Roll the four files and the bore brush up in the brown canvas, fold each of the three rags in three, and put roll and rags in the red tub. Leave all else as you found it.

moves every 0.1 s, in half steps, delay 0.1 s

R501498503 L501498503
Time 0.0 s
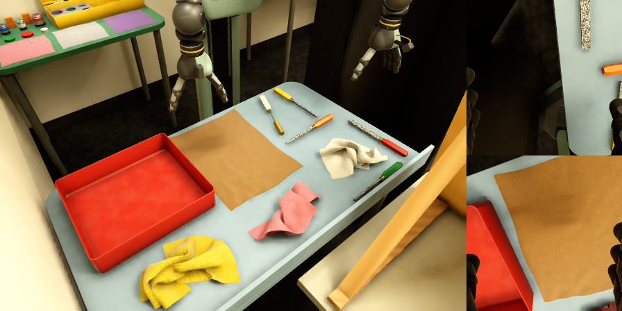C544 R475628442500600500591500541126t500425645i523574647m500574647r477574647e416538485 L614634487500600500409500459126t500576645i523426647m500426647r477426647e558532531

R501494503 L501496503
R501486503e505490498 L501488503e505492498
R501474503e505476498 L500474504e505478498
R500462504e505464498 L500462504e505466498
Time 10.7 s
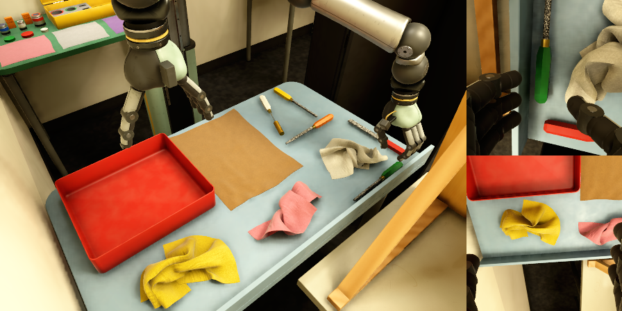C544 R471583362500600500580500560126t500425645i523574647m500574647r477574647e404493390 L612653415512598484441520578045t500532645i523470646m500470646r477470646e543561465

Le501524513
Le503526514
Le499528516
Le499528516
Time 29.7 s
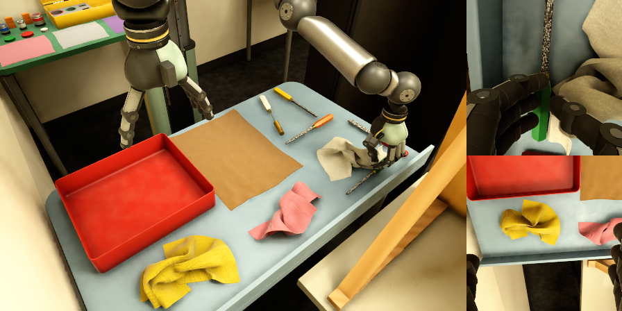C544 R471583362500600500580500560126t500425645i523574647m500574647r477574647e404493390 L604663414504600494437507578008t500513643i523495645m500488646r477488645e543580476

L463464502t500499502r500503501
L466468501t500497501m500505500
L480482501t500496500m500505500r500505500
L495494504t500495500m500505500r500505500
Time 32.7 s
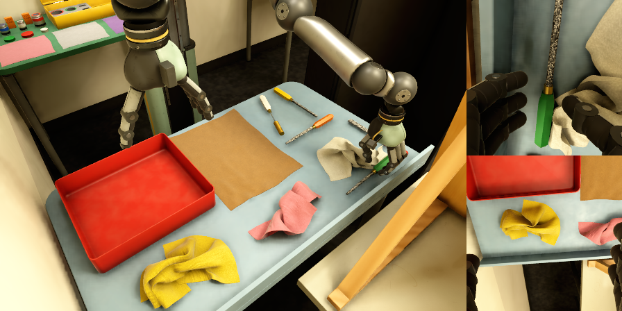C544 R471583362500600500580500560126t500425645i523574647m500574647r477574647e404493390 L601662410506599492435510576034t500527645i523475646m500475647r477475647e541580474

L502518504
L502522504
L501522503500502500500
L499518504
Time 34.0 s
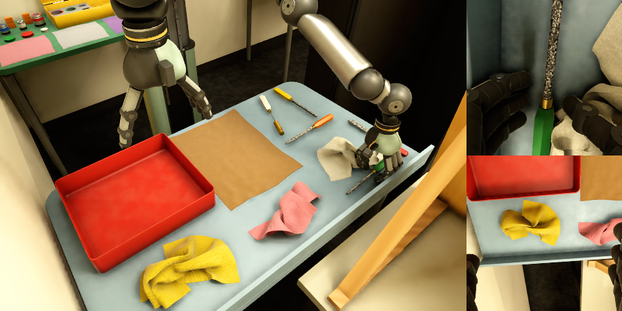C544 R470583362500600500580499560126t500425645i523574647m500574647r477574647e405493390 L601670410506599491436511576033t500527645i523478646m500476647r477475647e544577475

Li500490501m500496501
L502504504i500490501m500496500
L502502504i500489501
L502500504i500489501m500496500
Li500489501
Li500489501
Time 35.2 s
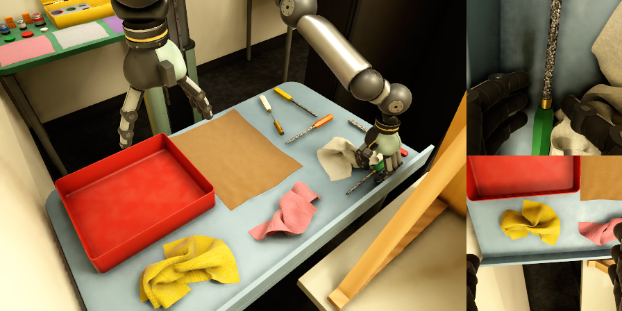C544 R471583362500600500580500560126t500425645i523574647m500574647r477574647e405493390 L602670410506599491436511576030t500524645i523478647m500477647r477477647e544578475

Lt500495500i500505500m500505500r500505500
Li500505500m500505500r500505500
Lt500496500i500506500m500505500r500505500
Lt500495500i500506500m500505500r500505500
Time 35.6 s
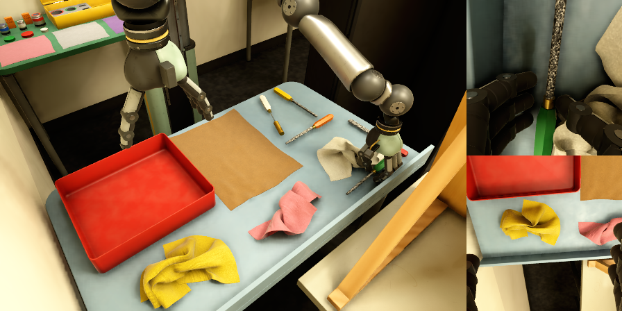C544 R471583362500600500580500560126t500425645i523574647m500574647r477574647e404493390 L602670410506600492436510576020t500520645i523485647m500483647r477483647e545577474

Li500506500m500506500r500505500
Lt500501500i500506500m500506500r500500499
Li500506500m500506500
Li500501500m500506500
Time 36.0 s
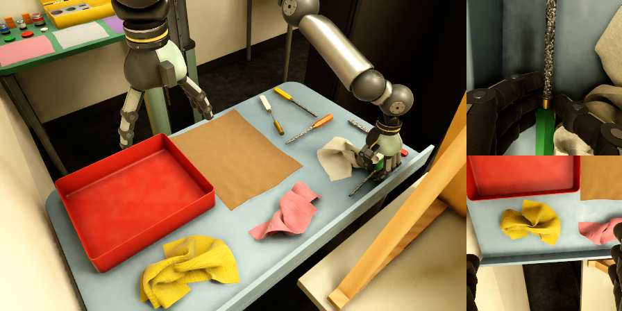C544 R471583362500600500580500560126t500425645i523574647m500574647r477574647e404493390 L602670410506600492436510576011t500518645i523491647m500489647r477486647e545577474

Lt500498500i500502499m500501499r500501500
Lt500493498i500503498m500503498r500504499
Lt500488496i500506497m500505497r500506498
Lt500487495i500507497m500507497r500507498
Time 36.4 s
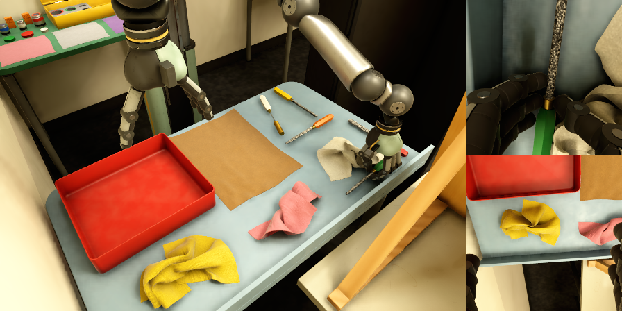C544 R471583362500600500580500560126t500425645i523574647m500574647r477574647e404493390 L602670410506600492436510576009t500518645i523494647m500491647r477485646e545577475

hold
hold
L499494504
L499490504
L498486503
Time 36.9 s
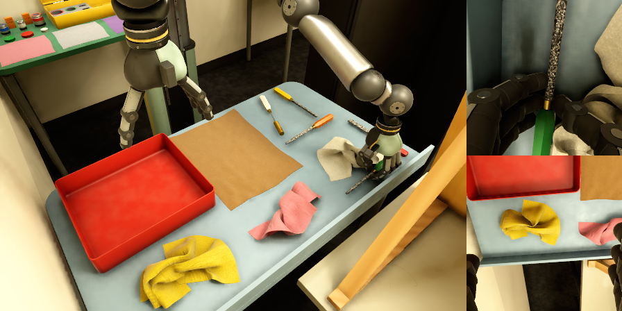C544 R471583362500600500580500560126t500425645i523574647m500574647r477574647e404493390 L602670410506600492436510576007t500516644i523495646m500492646r477486646e544577475

L498482503t500490496i500505498m500505498
L497478505t500492497i500504498m500504498r500504498
L495474504
L492472502
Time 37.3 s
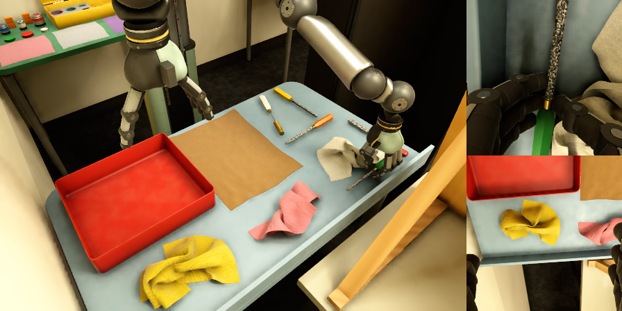C544 R471583362500600500580500560126t500425645i523574647m500574647r477574647e404493390 L602667410506600492436510576007t500517644i523495646m500492646r477486646e543579475

L488472499i500504499r500504499
L488476499t500491497m500505498
L493480500t500490496i500505498r500505499
Lt500489495i500506497m500506497r500506498
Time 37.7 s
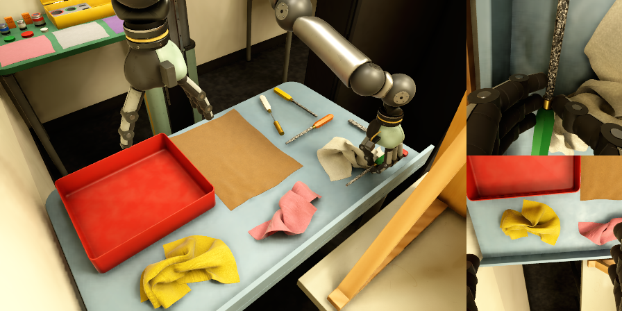C544 R471583362500600500580500560126t500425645i523574647m500574647r477574647e404493390 L600662409506599492436510576007t500517644i523494646m500491646r477486646e540580474

Lt500488495
hold
Lm500506498
hold
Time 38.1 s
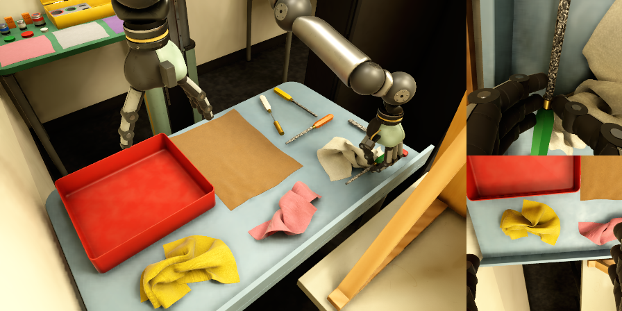C544 R471583362500600500580500560126t500425645i523574647m500574647r477574647e404493390 L600661409506600492436510576007t500516644i523495646m500492646r477487646e540580474

hold
L498496506
hold
hold
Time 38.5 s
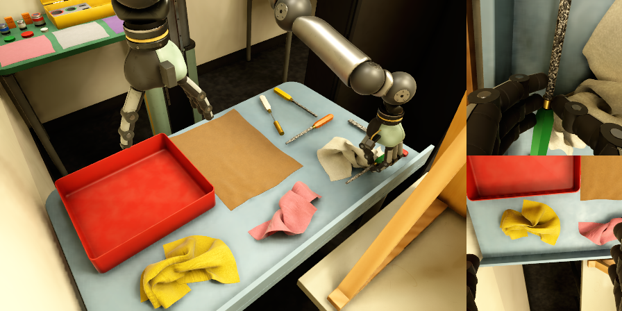C544 R471583362500600500580500560126t500425645i523574647m500574647r477574647e404493390 L600661409506600492436510576007t500516644i523495646m500492646r477487646e540580474

hold
L491490506
L478482507
L461474508502502501500
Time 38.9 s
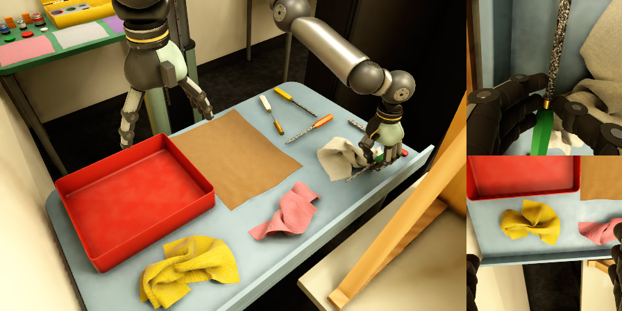C544 R471583362500600500580500560126t500425645i523574647m500574647r477574647e404493390 L599660409506600492436510576007t500516644i523495646m500492646r477487646e539581474

L448466509
L438462510504502501500
L433464511
L433470511503500502500e493522517
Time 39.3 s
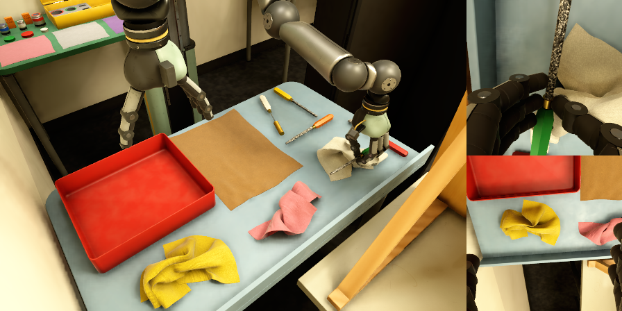C544 R471583362500600500580500560126t500425645i523574647m500574647r477574647e404493390 L587653410505600493437509577007t500516644i523495646m500492646r477487646e533586476

L432480512e505528529
L435490515503500502500e508530534
L434496516e509530537
L430500516502500504500e505528537
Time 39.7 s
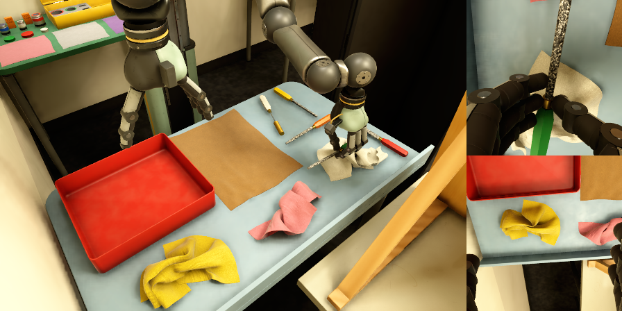C544 R471583362500600500580500560126t500425645i523574647m500574647r477574647e404493390 L572649412505600495438507578007t500516644i523495646m500492646r477487646e533593483

L425504515502500504500e500528536
L422506516503500502500e495528533
L420506516503500502500e489526531
L417506517502500504500e482524527
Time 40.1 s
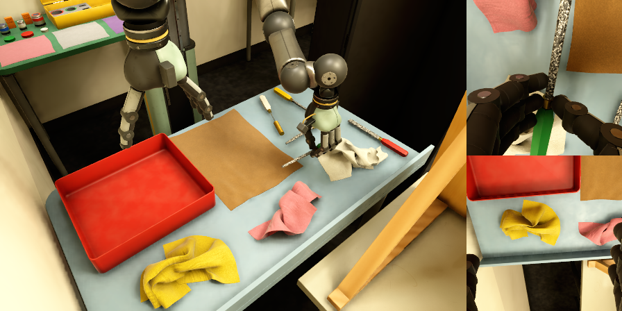C544 R471583362500600500580499560126t500425645i523574647m500574647r477574647e404493390 L555651414503600497438505578007t500516644i523495646m500492646r477487646e534599492

L417508517502500504500e476522525
L420508516e473520523
L421510517503500502500e475516517
L427510516e479512510
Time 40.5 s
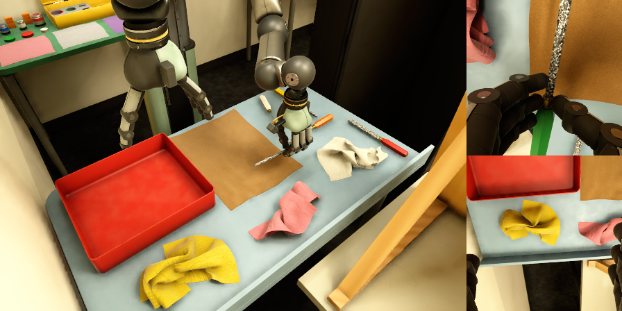C544 R471583362500600500580500560126t500425645i523574647m500574647r477574647e404493390 L539653417502600498438503578007t500516644i523495646m500492646r477487646e530605499

L431512517501500503500e479510506
L438512517501500503500
L446514517
L454512515
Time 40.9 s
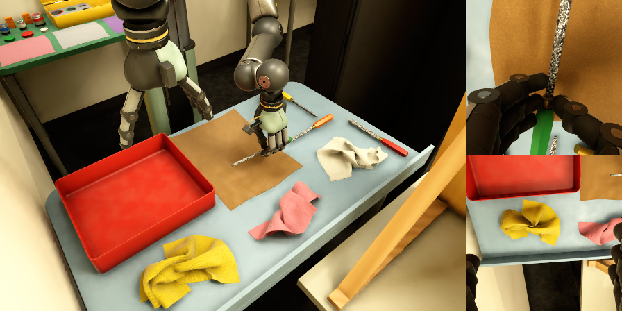C544 R471583362500600500580500560126t500425645i523574647m500574647r477574647e404493390 L522656421500600500438500578007t500516644i523495646m500492646r477487646e527607501

L463512516
L470516516t500491497i500504499m500505498
L477520516t500493497i500503499m500504498r500504498
L480524516
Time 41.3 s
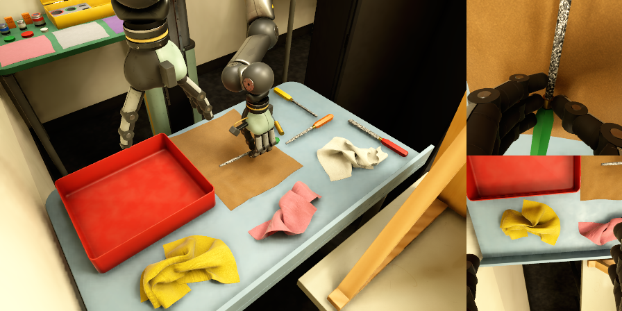C544 R471583362500600500580500560126t500425645i523574647m500574647r477574647e404493390 L515659423500600500438500578007t500516644i523495646m500492646r477487646e524609504

L481524514i500504498
L485520512
L492514509r500502500
L497508505t500496499i500502500m500502500r500501500
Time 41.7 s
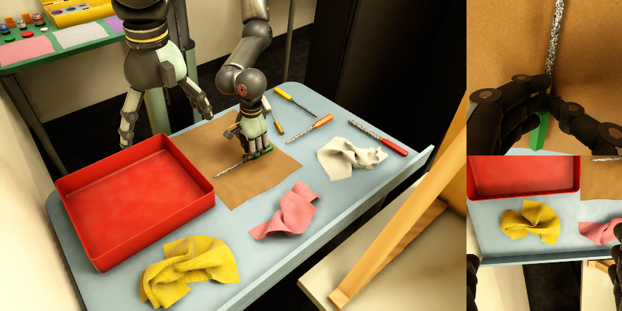C544 R471583362500600500580500560126t500425645i523574647m500574647r477574647e404493390 L511664426500600500438500578000t500511642i523497645m500495645r477490645e519610506

Lt500505503i500497502m500498502r500497502
L501498503t500502503i500498502m500501502r500500502
Lt500501503m500502501r500502502
Lt500498501r500503501
